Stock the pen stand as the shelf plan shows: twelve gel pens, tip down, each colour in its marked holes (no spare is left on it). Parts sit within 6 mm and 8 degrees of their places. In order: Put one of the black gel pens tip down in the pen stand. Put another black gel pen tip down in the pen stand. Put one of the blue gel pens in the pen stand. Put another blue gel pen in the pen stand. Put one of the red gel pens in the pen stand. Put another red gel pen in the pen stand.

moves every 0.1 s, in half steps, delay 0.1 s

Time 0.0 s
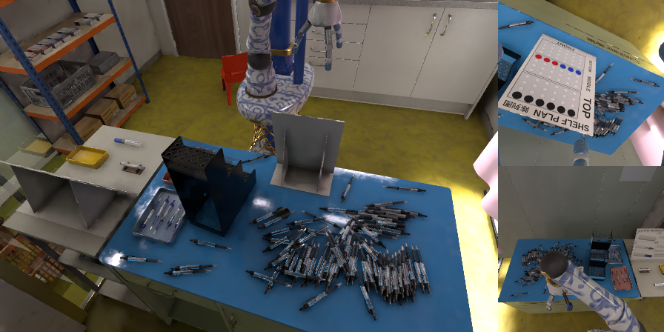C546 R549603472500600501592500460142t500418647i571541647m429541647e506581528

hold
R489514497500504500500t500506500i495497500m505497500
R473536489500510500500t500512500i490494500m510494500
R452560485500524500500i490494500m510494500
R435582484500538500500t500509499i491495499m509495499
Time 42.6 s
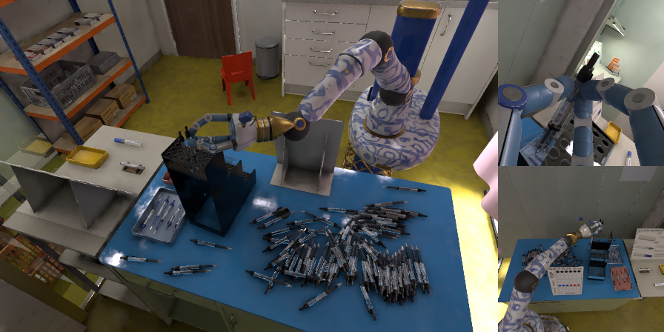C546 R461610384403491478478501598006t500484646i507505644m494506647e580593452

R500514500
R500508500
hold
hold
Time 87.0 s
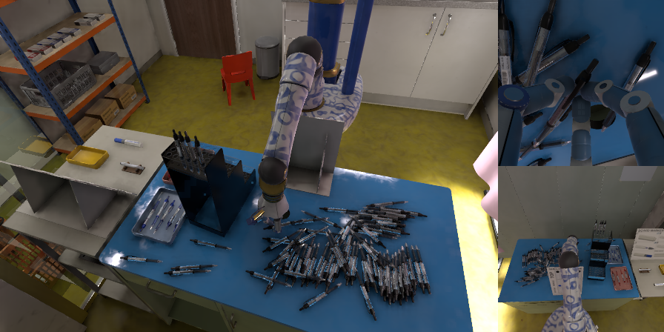C546 R508697382500600500475500597007t500484647i505506646m491505644e531589447

hold
hold
R505474509
R509444519
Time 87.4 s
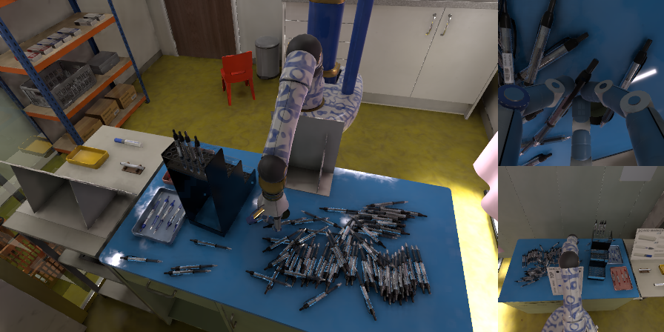C546 R508696382500600501475500597006t500484647i505506646m491505644e532588448

R513414531496500498500
R513394540493498496500
R512384541490492496500
R509382538487486493500
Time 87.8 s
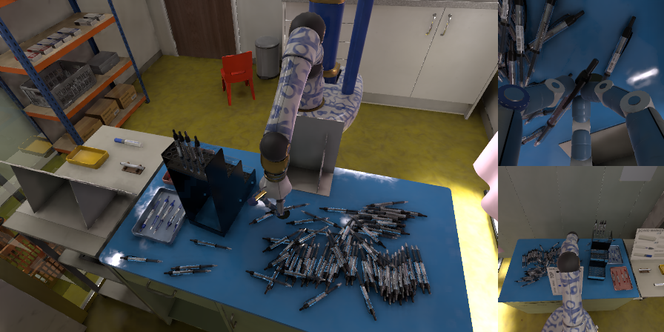C546 R511677389502600496473504596006t500484647i505506646m491505644e534572461

R506382533483482491500
R502380531478478491500
R496380528473472492500
R489382524469468494500
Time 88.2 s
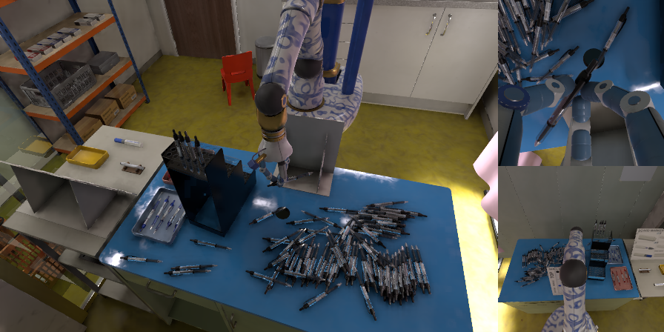C546 R512651395508598482461520590006t500484647i505506646m491505644e535559480

R483384517465462495500
R478388515462460498500
R469392511459458500500
R463396508456458503500
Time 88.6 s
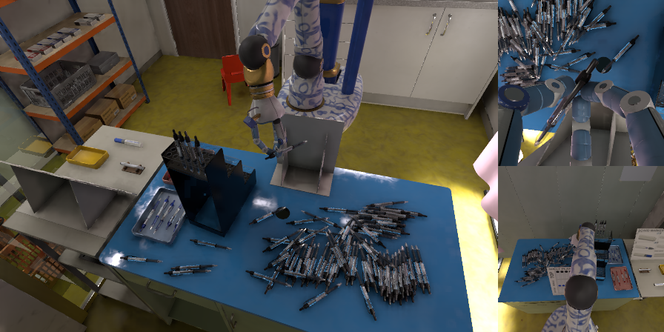C546 R508627398519590460439543567006t500484647i505506646m491505644e535553495

R453404503453458506500
R445410500450460509500
R435420498446462513500
R426428498444464514500
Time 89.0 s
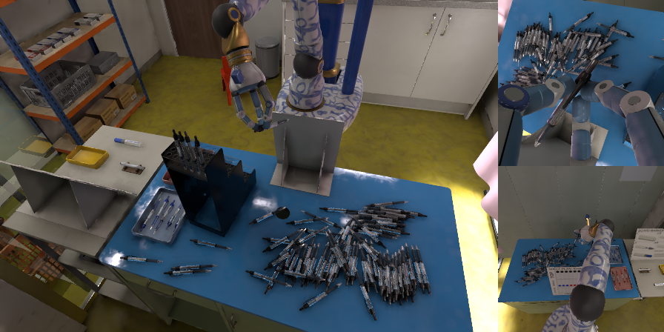C546 R499606398530573439422556528006t500484647i505506646m491505644e532553499

R421440498444466517500
R415452498441470520500
R411464499440474521500
R407476503440478524500
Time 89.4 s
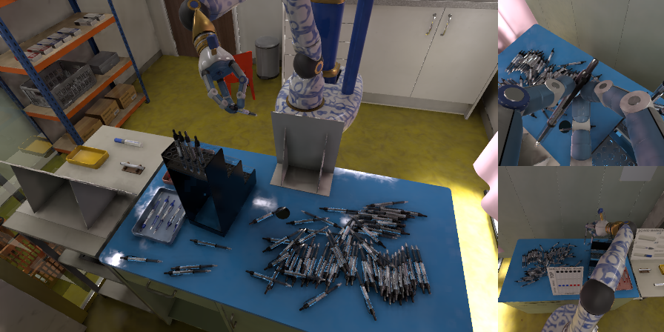C546 R482593397539548421413548486006t500484647i505506646m491506644e520557496

R401488506439480525500
R395496509440484527500
R396508510444490525500
R405520513451494521500
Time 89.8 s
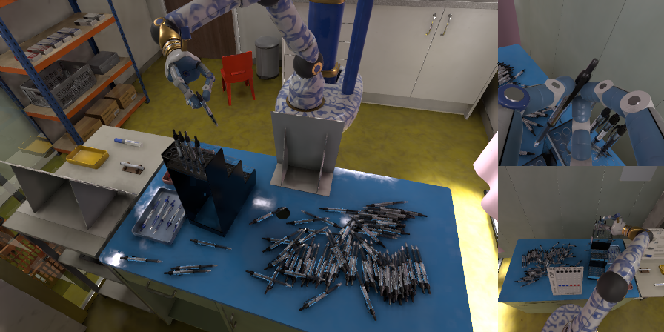C546 R461590398544520412410518460006t500484647i505506646m491505644e502566493

R428526508464496515500
R453528500477498508500
R479518498
R493508498496500501500
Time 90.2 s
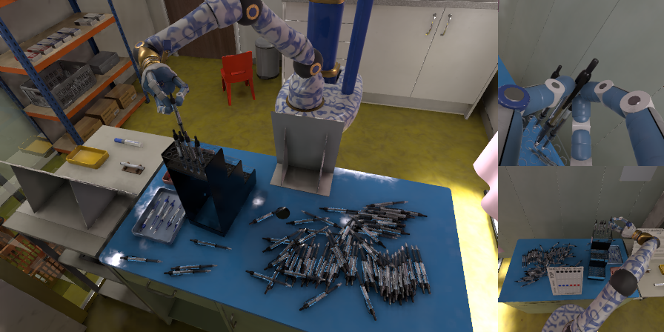C546 R448594400545504411411500455006t500484647i505506646m491505644e492575492

hold
R500500500
R499500499
R492504483
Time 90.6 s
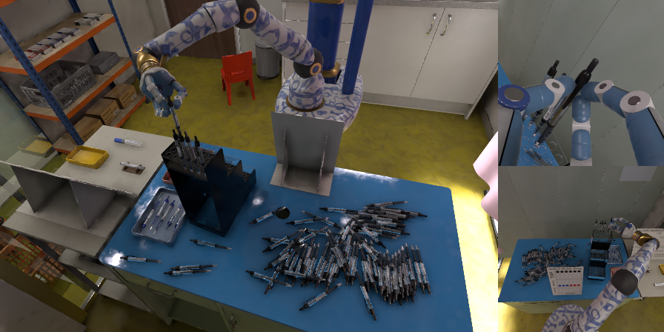C546 R448595400545503411411499455006t500484647i505506646m491505644e491576492

R484508466
R481512463
R485512470
R489512483
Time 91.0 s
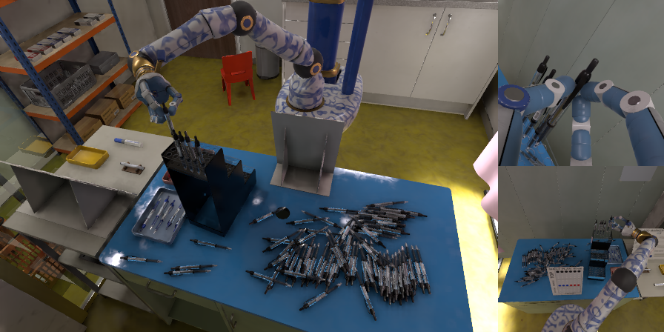C546 R444596393545503411411499455006t500484647i505506646m491505644e487582487

R495512491499502501500
R497512497
R500514500
R499522501
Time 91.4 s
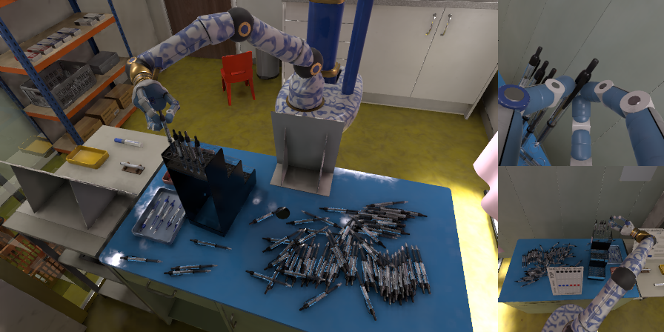C546 R443599392545503411411498455006t500484647i505506646m491505644e486584487

R499528501
R499530501
R500532500
R499528499
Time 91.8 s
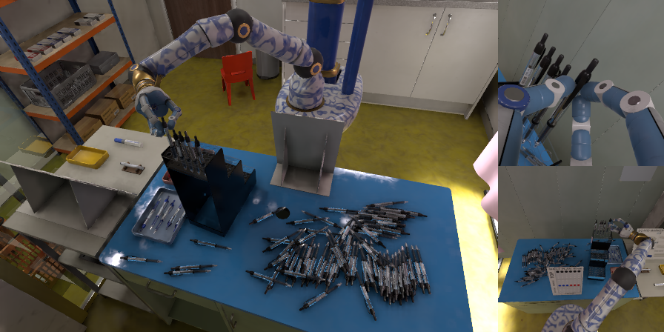C546 R443605392544503410410498456006t500484647i505506646m491505644e485585486

R499522499
R499514501
R500508503
R501504501
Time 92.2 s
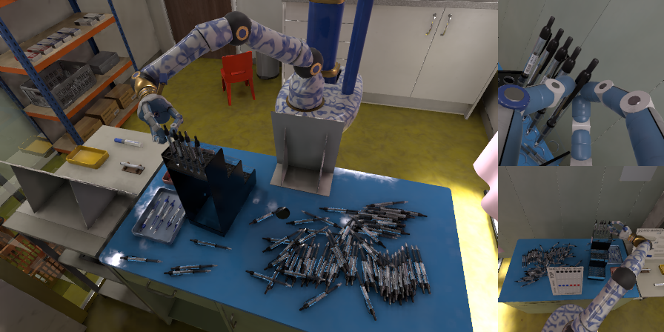C546 R443609392544503410410498456006t500484647i505506646m491505644e484586486

hold
hold
hold
Rt500504498i497496497m501499499
Rt500500499i504499499m497501501
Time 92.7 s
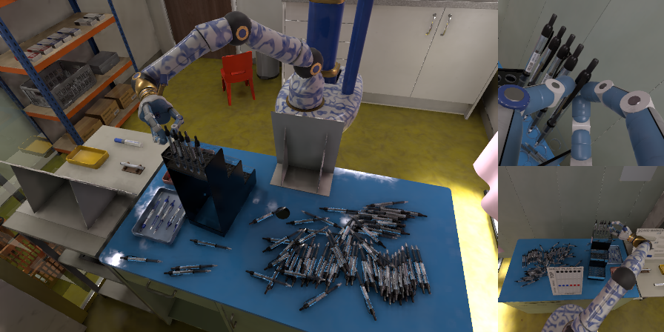C546 R443610392544503410410498455006t500484647i505506646m491505644e484586486

Rt500496500i511504501m492504502
Rt500495500i513505501m491505502
Rt500495500i513505501
Ri507503501
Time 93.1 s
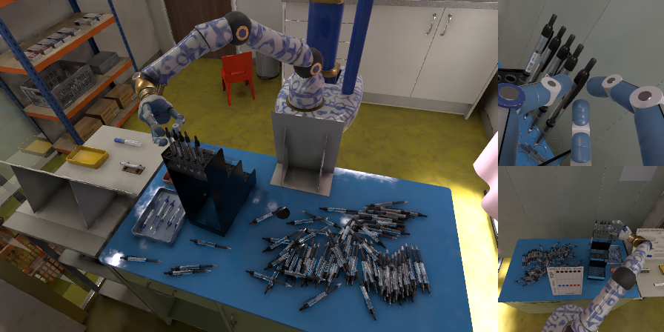C546 R443610392544503410410498455023t500480647i516509646m483510646e484586486

Rt500499500i503501500
hold
R497496506
R493488513
R498480527503500500500
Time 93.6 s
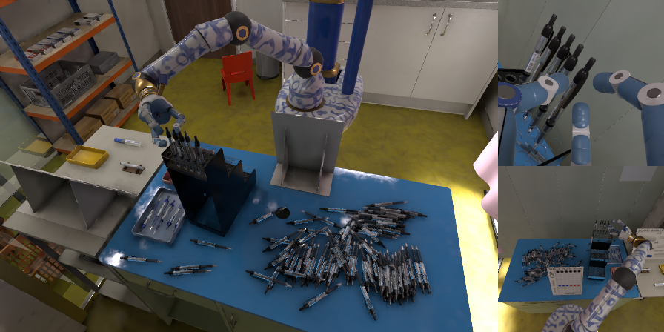C546 R443609392544503410410498455027t500479647i519511646m482510646e484586487

R513472540504500502500
R543466551510500502500
R572464558520500501500
R595466559531502498500
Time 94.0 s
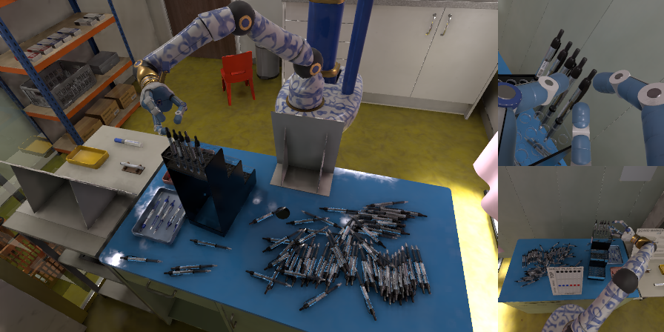C546 R448603401544508410410500456027t500479647i519511646m482511646e494572493

R606474551540504493500
R609486537547506488500
R607496525553510483500
R602506514557516479500
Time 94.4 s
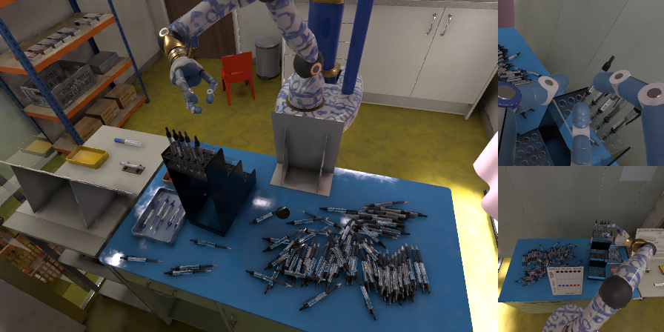C546 R470600411541531414409518463027t500479647i519510646m482511646e518556501

R596518502561520478500
R588532491560526479500
R578544481559530480500
R569558473557532482500
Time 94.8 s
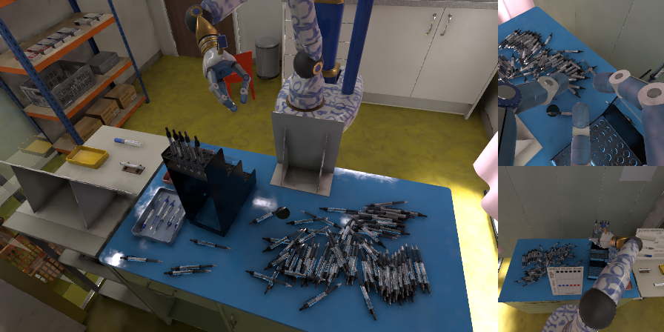C546 R490606411535560428410543493027t500479647i519510646m482511646e533552506

R557572468554536484500
R545582463551540487500
R532590461550542491500
R521598458547542494500
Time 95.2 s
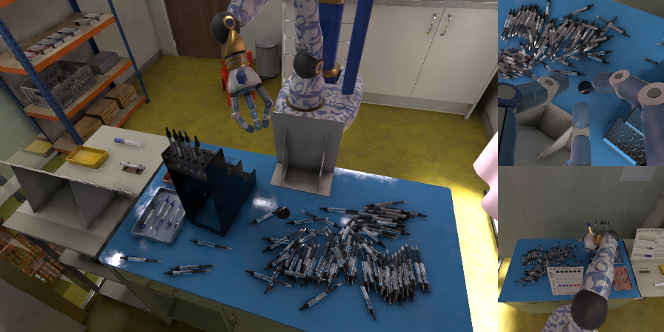C546 R501623405526582448419547534027t500479647i519510646m482511646e533553499

R511604459544542497500
R502608462541542500500
R495610466538540502500
R488614467535536505500
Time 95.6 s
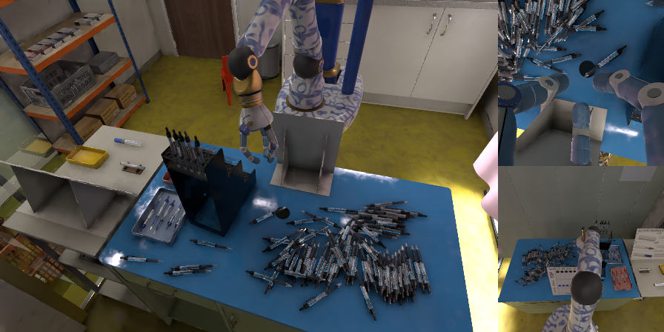C546 R503646397515595471436532570027t500479647i519510646m482511646e528560482

R482616470530530508500
R477618475525526509500
R474618481522522509500
R471616484518516508500
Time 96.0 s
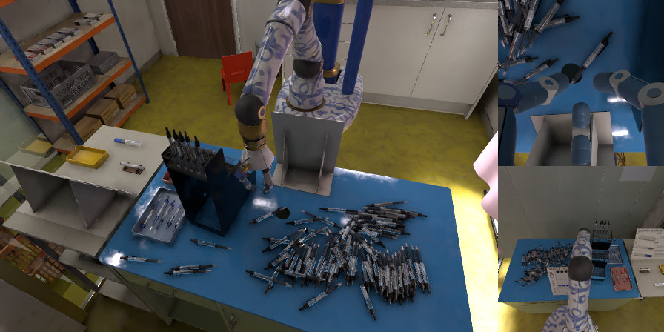C546 R499670392506599490451511586027t500479647i519510646m482511646e526573462

R471610489514510509500
R475592494510506507500
R482568498
R490542501501500501500
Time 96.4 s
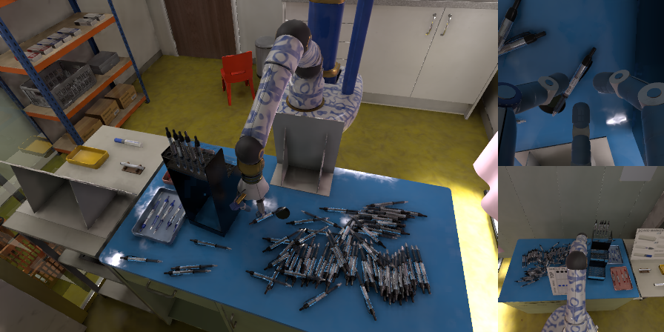C546 R493692390500600500456500590027t500479647i519510646m482511646e524586451

R496516501
hold
hold
R507512510500498500500
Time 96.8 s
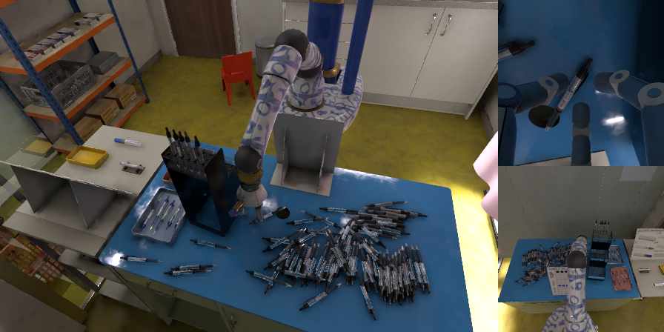C546 R492695390500600500456500590027t500479647i519510646m482511646e524587451

R512526519
R514532520500496500500
R512534519
R507536513
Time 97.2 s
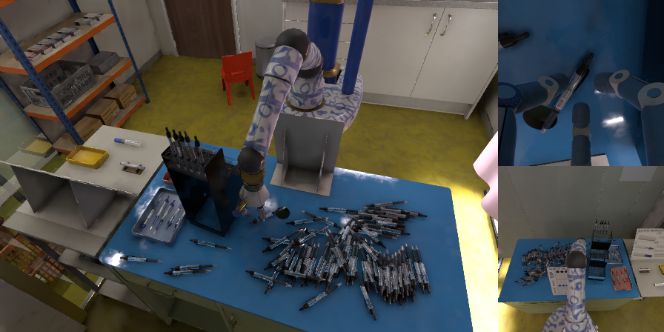C546 R495701394500600500454500589027t500479647i519510646m482511646e524587450

R501534504
R500524500
R500516500
R500508500
